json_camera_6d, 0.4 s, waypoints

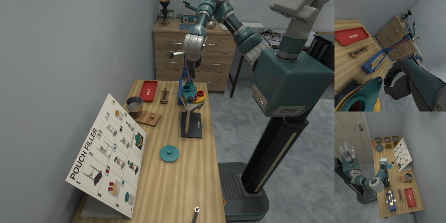R 130 -189 925, 23 73 64, -4 -65 76, 20, tips 15 28 124, 24 64 125, 7 63 126, -10 42 56, -22 41 51. Base. Camera 734, 0 -76 -65
{"arm": {"position": [0.130, -0.189, 0.925], "rotation": [-0.972, 0.202, 0.120, -0.042, -0.653, 0.756], "gripper": 0.020, "thumb": [0.015, 0.028, 0.124], "index": [0.024, 0.064, 0.125], "middle": [0.007, 0.063, 0.126], "ring": [-0.010, 0.042, 0.056], "little": [-0.022, 0.041, 0.051]}, "base": [0.000, 0.000, 0.000]}

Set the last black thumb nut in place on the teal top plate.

{"arm": {"position": [0.120, -0.187, 0.926], "rotation": [-0.973, 0.195, 0.121, -0.037, -0.655, 0.755], "gripper": 0.007, "thumb": [0.017, 0.041, 0.121], "index": [0.023, 0.059, 0.123], "middle": [0.006, 0.056, 0.123], "ring": [-0.010, 0.042, 0.056], "little": [-0.022, 0.042, 0.051]}, "base": [0.000, 0.001, 0.000]}
